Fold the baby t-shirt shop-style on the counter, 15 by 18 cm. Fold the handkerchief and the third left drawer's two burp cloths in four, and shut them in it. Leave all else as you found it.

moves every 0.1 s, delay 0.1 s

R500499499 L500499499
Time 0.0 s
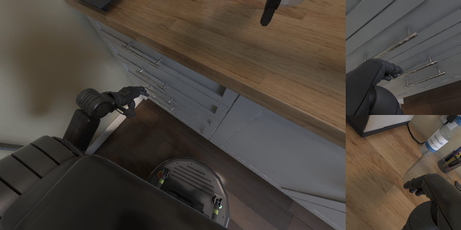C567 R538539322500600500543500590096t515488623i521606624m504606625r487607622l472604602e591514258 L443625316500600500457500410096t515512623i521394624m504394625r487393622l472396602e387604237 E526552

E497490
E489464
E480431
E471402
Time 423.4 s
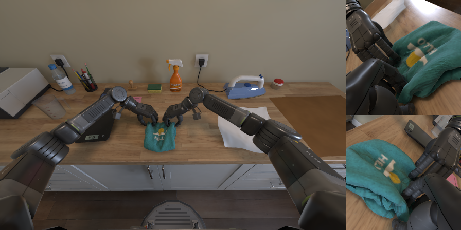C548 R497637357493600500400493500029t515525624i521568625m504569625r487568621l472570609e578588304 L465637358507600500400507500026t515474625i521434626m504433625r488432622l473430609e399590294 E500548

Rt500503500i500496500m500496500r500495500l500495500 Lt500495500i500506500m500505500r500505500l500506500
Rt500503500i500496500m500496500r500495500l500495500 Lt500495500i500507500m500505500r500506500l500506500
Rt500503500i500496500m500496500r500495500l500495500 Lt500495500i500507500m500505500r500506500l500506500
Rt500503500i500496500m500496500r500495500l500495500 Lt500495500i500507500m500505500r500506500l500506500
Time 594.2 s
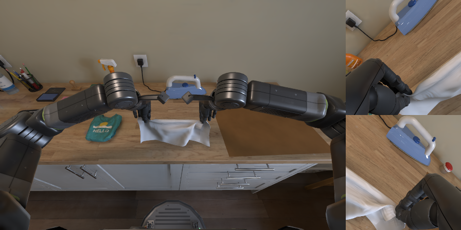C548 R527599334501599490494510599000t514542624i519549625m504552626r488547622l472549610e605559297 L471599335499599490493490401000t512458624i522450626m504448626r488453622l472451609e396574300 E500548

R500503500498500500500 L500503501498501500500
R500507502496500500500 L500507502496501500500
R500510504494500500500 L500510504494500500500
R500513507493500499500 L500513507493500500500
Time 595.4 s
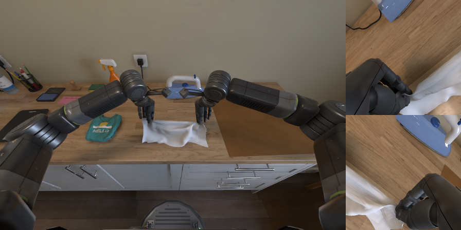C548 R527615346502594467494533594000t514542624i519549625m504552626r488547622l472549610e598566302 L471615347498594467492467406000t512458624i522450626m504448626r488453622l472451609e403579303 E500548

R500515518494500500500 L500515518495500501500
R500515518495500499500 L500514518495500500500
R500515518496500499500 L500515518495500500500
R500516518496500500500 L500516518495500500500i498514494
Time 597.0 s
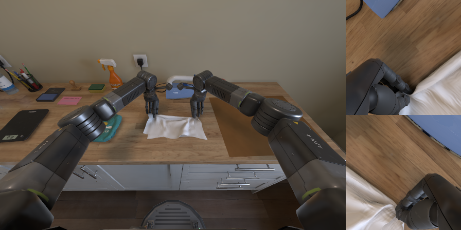C548 R527636372503585447495553584000t514542624i519549625m504552626r488547622l472549610e572572312 L472636373496585447493447415000t513458623i522449626m504447626r488453622l472451609e428579311 E500548

hold
hold
Rt503518492i501490496m500495497r500502500l500502500 Lt504485494i498511496m500506497r500498500l500498500
R500498500t502504497i501502499m500504498r499509500l499509501 L499499499t503498498i499499499m500497499r499491500l499491501
R500498500500499499500t501489500i501514501m500512500r499521502l499515500 L499498500t503512500i499487500m500488499r499479502l500482501
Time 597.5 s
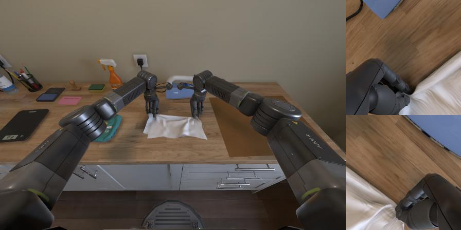C548 R527636372503585447495553585000t514542624i521549625m504553626r488548622l472550610e571572312 L472636373495585447493447415000t512458623i522449626m503447626r488452622l472450609e429579311 E500548

R500498500t501484501i500516501m500514500r500516500l500516500 L499498500500499500500t503516501i499487499m501486499r500485500l500482500
R500498500t501485501i500514500l501510499 Lt502517502i499484499m500488500r501491499l501489499
Rm500505500r501504499l501507499 L500498499t500508501i500492500m500495501r501496499l501495499
R499498500 L499498500i500497500
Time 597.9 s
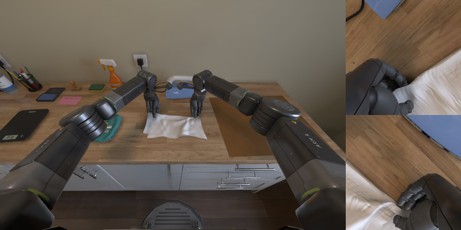C548 R528636373504585447495553584023t515528624i521565626m504567625r487565622l472567609e571572312 L471636373496585447494447415025t515473624i521434625m504433625r488435622l472432609e429578312 E500548

R500498500
Lt500499500
R500498499 L500498499
R500498499
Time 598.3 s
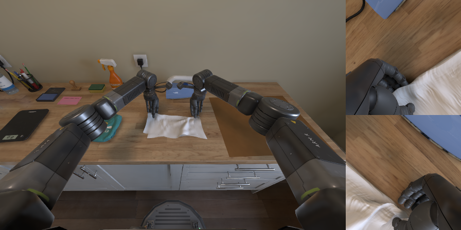C548 R528635373504585447495553585026t515527624i521567625m504567625r488568622l472570609e570572312 L471635374496585447494447415026t515474624i521433625m504432626r488432622l473430609e429578312 E500548

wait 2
R501498502501500500500t500497500i500503500m500502500r500503500l500503500 L499497502501500500500t500503500i500497500m500497499r500497500l500497500
R502496507502501500500t500493500i500507500m500507500r500507500l500507500 L497496507502500500500t500507500i500493500m500493499r500493500l500493500
R503493511503501500500 L497493511503500500500
R503490513505500501500 L497490513504500500500m500496500
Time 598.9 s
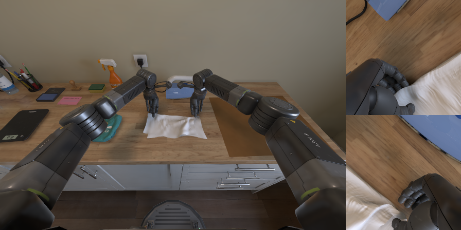C548 R528634376504586448495552585034t515522624i521572625m504572626r488572622l472574609e569571313 L470635376496586449494448415035t515478624i521428625m504428625r488428622l473426609e430577312 E500548

R502487513507500501500 L498486513507500499500
R501484511509500501500 L499484511509500499500e492492501
R500483507510500501500 L499483507510501499500
R500484503510499501500 L500484503509501499500
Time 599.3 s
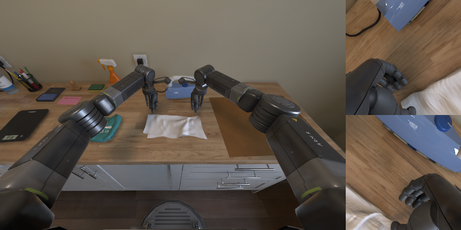C548 R529630381503590457495543590040t515520624i521574625m504574626r488575622l472577609e572569312 L470630382497590457493457410040t515480624i521426625m504426625r488425622l473423609e427574313 E500548

R500485500508497501500 L500486500508503499500
R500486498507494501500 L500487498507506499500
R500487497506493501500e514494496 L500488497507507498500
R500488496506492501500 L500488497506507498500
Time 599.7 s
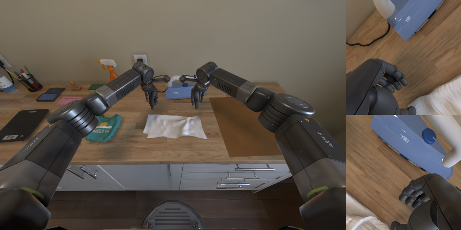C548 R529625382503595468489532594040t515520624i521574625m504574626r488575622l472577609e578567311 L470624383496595468487467406040t515480624i521426625m504426625r488425622l473423609e421574311 E500548

R500488496506492501500 L500488496506508498500
R500489495507493502500 L500489495506508499500
R500490494507493502500 L499490494507507499500
R500491493506493501500 L500490493507507499500
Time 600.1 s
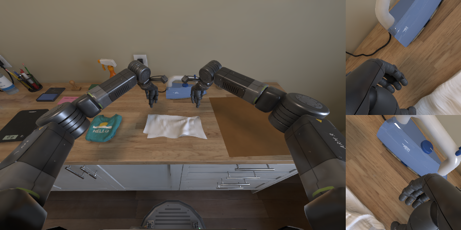C548 R529620381504597477479523595040t515520624i521574625m504574626r488575622l472577609e585566309 L470621382495597477477476406040t515480624i521426625m504426625r488425622l473423609e415575309 E500548

R500492492505493501500 L500491492506507498500
R499493492505494501500 L500493492505506498500
R500495493504495501500 L499495492504505499500
R500496494503496501500 L499496494
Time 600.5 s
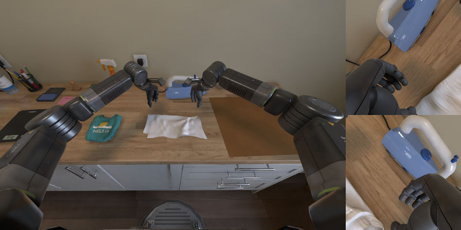C548 R529618379505599485470516594040t515520624i521574625m504574626r488575622l472577609e590566306 L470618380495599485468485407040t515480624i521426625m504426625r488425622l473423609e409576307 E500548

R500497496 L500497496501502500500
hold
hold
hold
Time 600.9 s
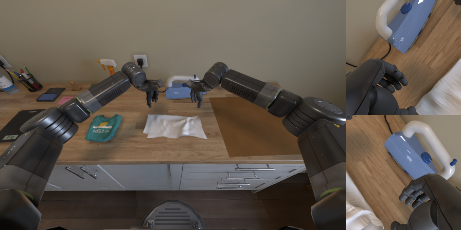C548 R529617378505599487467514593040t515520624i521574625m504574626r488575622l472577609e591566306 L470617379495599487465486407040t515480624i521426625m504426625r488425622l473423609e409576307 E500548

R499499494500501500500 L499499495502499499500
R498499488500502500500 L498499489504499498500
R498499481500503500500 L497500482506499498500
R497499476500503500500 L497500478507499498500
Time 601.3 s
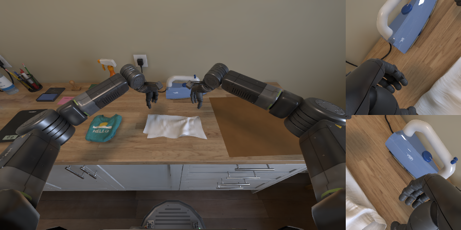C548 R528617374504599487469514594040t515520624i521574625m504574626r488575622l472577609e593566304 L469617375497600492466491406040t515480624i521426625m504426625r488425622l473423609e404578304 E500548

R496500471500504500500 L498501474508499497500
R496501469500504500500e511500493 L498503472509499496500
R495501468500505500500e510498494 L498504471510498496500
R495501468500505500500e509500494 L499504471510498496500e479509479
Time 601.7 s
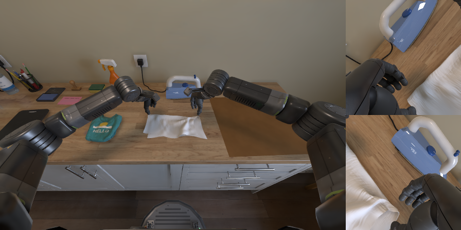C548 R527618363503599487475514596040t515520624i521574625m504574626r488575622l472577609e598567302 L469619366502600504468505405040t515480624i521426625m504426625r488425622l473423609e395582296 E500548

R495503468499504500500 L501505471510498497500
R495505468499503500500 L502507470509498497500
R495508469498503499500 L503510470508498497500
R496510470 L504512471508498498500
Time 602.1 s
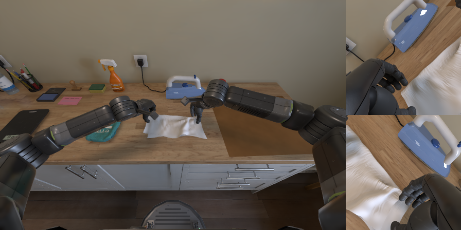C548 R525620351503599486480514597040t515520624i521574625m504574626r488575622l472577609e600569300 L469622355506598518471518406040t515480624i521426625m504426625r488425622l473423609e389587288 E500548

R496514473498503500500 L504514474509498498500
R496518476498503500500 L504517479509498497500
R497522484 L502519487506498498500
R498523493499501500500 L501521494503499499500
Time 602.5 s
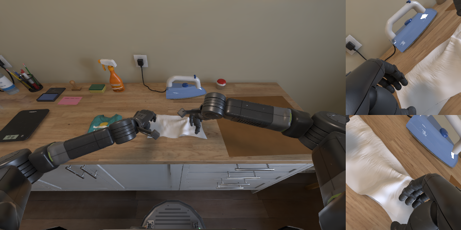C548 R523627341503599483483517597040t515520624i521574625m504574626r488575622l472577609e601573298 L471628347508595529475530408040t515480624i521426625m504426625r488425622l473423609e387594280 E500548

R500519498 L501517498e501507495
R500514499 L500513499501500500500e500503498
R501507499 L500506499
L500502499
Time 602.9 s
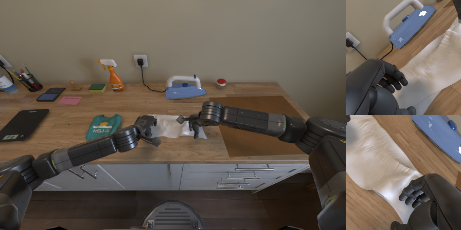C548 R523633341503598483484517597040t515520624i521574625m504574626r488575622l472577609e600576297 L471634347508595530475531408040t515480624i521426625m504426625r488425622l473423609e387596279 E500548

hold
hold
R500499500
Re499496502
hold
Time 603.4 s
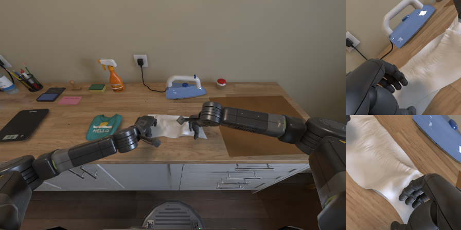C548 R523634341503598483484517597040t515520624i521574625m504574626r488575622l472577609e600576298 L471634347508595530475531408040t515480624i521426625m504426625r488425622l473423609e387596279 E500548

hold
L501498499
hold
hold
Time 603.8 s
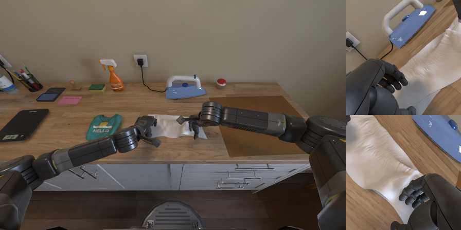C548 R523633341503599483484517597040t515520624i521574625m504574626r488575622l472577609e600575298 L471634347508595530475531408040t515480624i521426625m504426625r488425622l473423609e387596279 E500548

hold
R500501499 L500501499
R500504499 L500503499
R500506499 L500505498
R500505499 L500505498
hold
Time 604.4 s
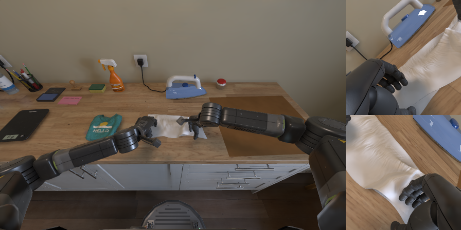C548 R523635341503598483484517597040t515520624i521574625m504574626r488575622l472577609e600576298 L471635347508595530475531408040t515480624i521426625m504426625r488425622l473423609e387597278 E500548

hold
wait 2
L500500499
hold
L500501500
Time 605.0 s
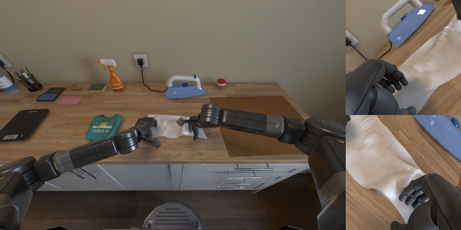C548 R523636341503598483484517597040t515520624i521574625m504574626r488575622l472577609e600576298 L471636347508595530475531408040t515480624i521426625m504426625r488425622l473423609e388597278 E500548

hold
hold
L500501499
Lt500501500
hold
L500500499
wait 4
R500500499 Lt500502500
hold
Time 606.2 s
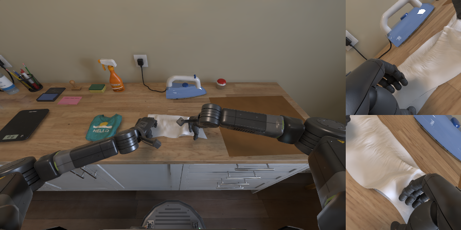C548 R523636341503599483484517597040t515520624i521574625m504574626r488575622l472577609e600576298 L471636347508595530475531408040t515480624i521426625m504426625r488425622l473423609e388597278 E500548

hold
R500500499
hold
R500500499 Lt500502501
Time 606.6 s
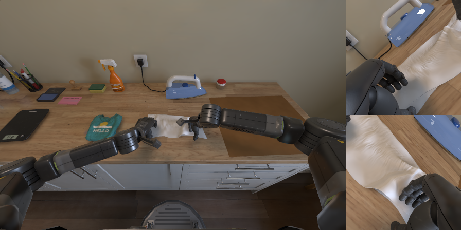C548 R523636341503598483484517597040t515520624i521574625m504574626r488575622l472577609e600577298 L471636347508595530475531408040t515480624i521426625m504426625r488425622l473423609e388597278 E500548

R501500499
hold
R500501499 L500501500
hold
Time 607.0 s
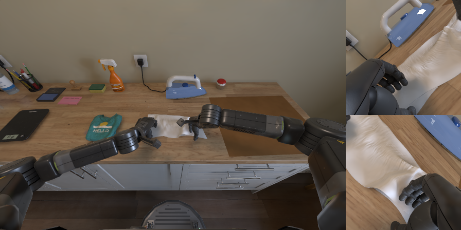C548 R523637341503599483484517597040t515520624i521574625m504574626r488575622l472577609e600577297 L471636347508595530475531408040t515480625i521426625m504426625r488425622l473423609e388597278 E500548

R501500499 L500500499
R503500499
R504500498 Lt500503500
R505500497
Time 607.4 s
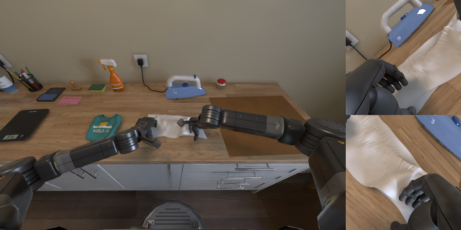C548 R524637341503599483484517597039t515520624i521574625m504574625r488575622l472577609e600577297 L471636347508595530475531408040t515480625i521426625m504426625r488425622l473423609e388597278 E500548

R507500497
R507500498
R507500498 Lt499503500
R507500498i500501500
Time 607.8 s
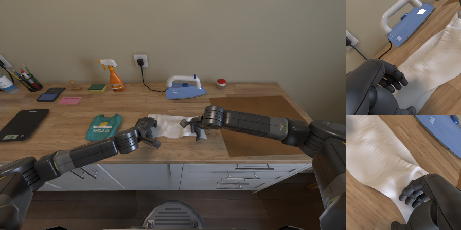C548 R526637341502599483484517597039t515520624i521574625m504574625r488575622l472577609e602577296 L471636347508595530475531408040t515480624i521426625m504426625r488425622l473423609e388597278 E500548

R507500498 L500501499
R506500498
L500500499
hold
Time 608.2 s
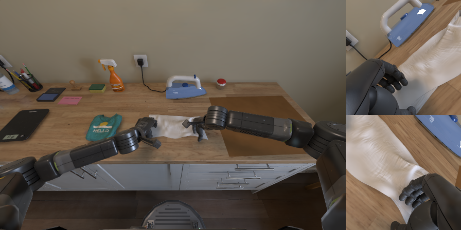C548 R528637340503599483484517597040t515520624i521574625m504574625r488575622l472577609e604576294 L471636347508595530475531408040t515480624i521426625m504426625r488425622l473423609e388598278 E500548

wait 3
R501500499 Lt500504500
R501500498
R502500497m501500499 Lt500504501
R504499496
R505499495 L500501499
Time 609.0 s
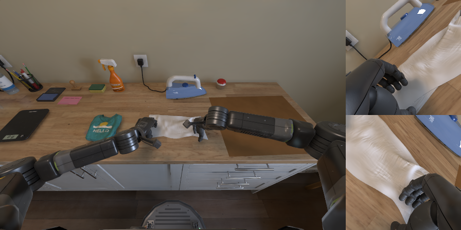C548 R529637340503599483484517597040t515520624i521575625m504574625r488575622l472577609e605576293 L471636347508595530475531408040t515481624i521426625m504426625r488425622l473423609e388597278 E500548

R505500495m499500500 L500501499
R506500495
R507499495m499500501 L500500499
R506499494
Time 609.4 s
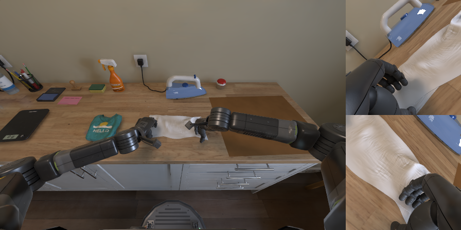C548 R531637338503599483484517597040t515520624i521575625m504574625r488575622l472577609e608576291 L471636347508595530475531408040t515480625i521426625m504426625r488425622l473423609e388597278 E500548

R505499495 Lt500505500
R505499495i500499500
R504499496
R503500497
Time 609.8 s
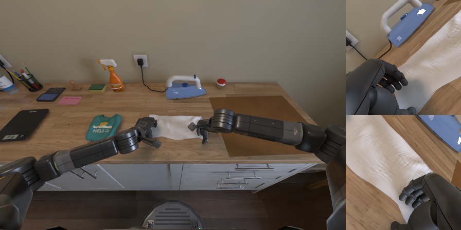C548 R533637336503599483484517597040t515520624i521575625m504574625r488575622l472577609e609575290 L471636347508595530475531408041t515481624i521426625m504426625r488425622l473423609e388597278 E500548

hold
L500501499
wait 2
R500496499 L500496499t500503500
R500491499 L500492499
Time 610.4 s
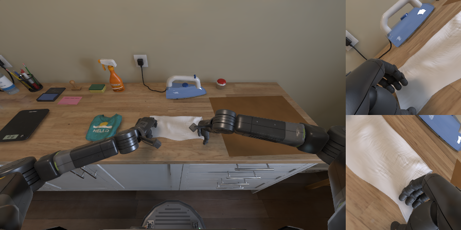C548 R534637336503599483484517597040t515520624i521574625m504574625r488575622l472577609e610575289 L471636347508595530475531408041t515481624i521426625m504426625r488425622l473423609e388597278 E500548

R500486499 L500487500t500501500
R500484499 L500484499t500498500
R500483499 L500482499t500497500
R499483499 L499482499
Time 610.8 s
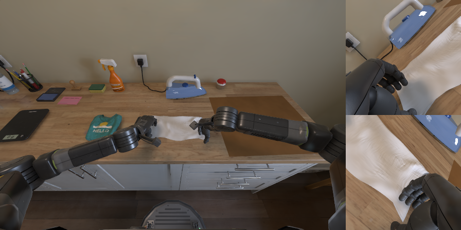C548 R534632336503599483484517597040t515520624i521574625m504574625r488575622l472577609e610573290 L471632346508595530475531408042t515483624i521426625m504426625r488425622l473423609e387596279 E500548

R499485499 L499485500
R500488499 L500488499
L500493499
R500496500 L500496499
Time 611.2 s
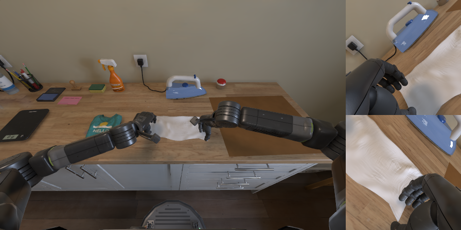C548 R534627336503599483484517597040t515520624i521574625m504574625r488575622l472577609e611571290 L471626347508595530475531408041t515481624i521426625m504426625r488425622l473423609e387594281 E500548

hold
hold
hold
R499499503501498500500t500494500i500506500m500506500r500506500l500505500 L500499499499502501500t500506500i500494500m500494500r500493500l500494500
R498499507501495500500t500492500i500508500m500508500r500508500l501505500 L501499498498505501500t500508500i500492500m500492500r500492500l500492500
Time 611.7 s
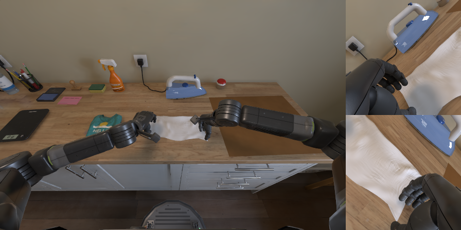C548 R534627336503599483484517597040t515520624i521574625m504574625r488575622l472577609e610571290 L471626347508595530475531408041t515481624i521426625m504426625r488425622l473423609e387594281 E500548

R496498513502491501500i500507500l501505500 L501498498498509502500
R495497517502488501500l500504500 L501498498497511502500t500503500
R493497520502486502500 L502498498496513503500e493483505
R492497521503485502500 L504498498496515503500
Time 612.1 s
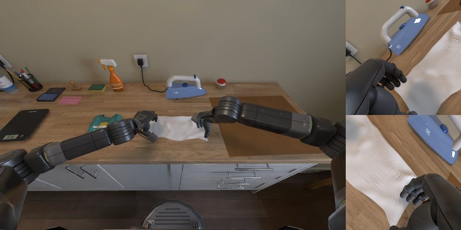C548 R532626342504599486471515594055t515512624i521582625m504582625r488582622l473584609e609571292 L471626346509596525463527411056t515489624i521418625m504418625r488418622l472416609e384589282 E500548

R491497521503484502500l500501500 L506498498496516504500
R490498520503484502500 L507499498496516504500
R490498519503484502500e491497509 L508498498496516504500
R489498518503484502500e491497509 L509498498495516503500
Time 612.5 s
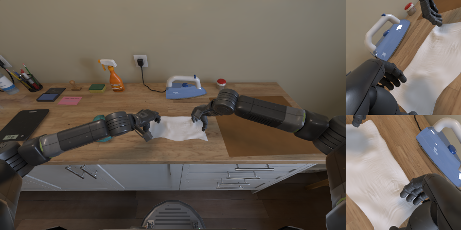C548 R529626351504599490450511586055t515512624i521582625m504582625r488582622l472585609e606570294 L474626345508598518443519420056t515489624i521418625m504418625r488418622l472416609e384583285 E500548

R488498517503484502500e490498509 L510497498495515503500
R487498516503484502500 L511498499496515503500
R487499514503483502500 L512498499496516504500
R487499513503484502500 L512499499496516504500
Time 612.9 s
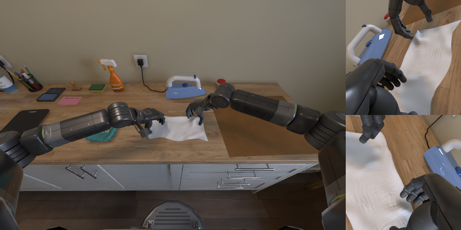C548 R524626358503600494432507573055t515512624i521582625m504582625r488582622l472585609e602570298 L478626345506599510426511434056t515489624i521418625m504418625r488418622l472416609e386579291 E500548

R487499512503484502500 L513498499496516504500
R486499510503484502500 L513499499496515503500
R485499509503483502500 L514499499496515503500
R485500508502483502500 L514499499496516503500
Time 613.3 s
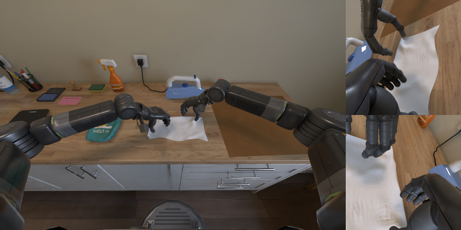C548 R518626363501600498417502555055t515512624i521582625m504582625r488582622l472585609e596572302 L483626344503600503413504451056t515489624i521418625m504418625r488418622l472416609e392576296 E500548

R484501507501484501500 L516501499498516502500
R483505506501484500500 L519504499499516501500
R480508506501483500500 L522508499500517500500
R480511505500483500500 L524510500500517500500
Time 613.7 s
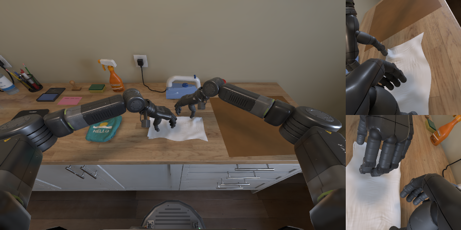C548 R511627367500600500406500535055t515512624i521582625m504582625r488582622l472585609e587574306 L490627344500600500404500472056t515489624i521418625m504418625r488418622l472416609e400577302 E500548

R480511504500485500500 L524512500500515500500e526505513
R482511502500487500500 L524512499501513500500
R485508501501489500500 L519509499501511500500
R489506500501492500500 L514506499500508500500
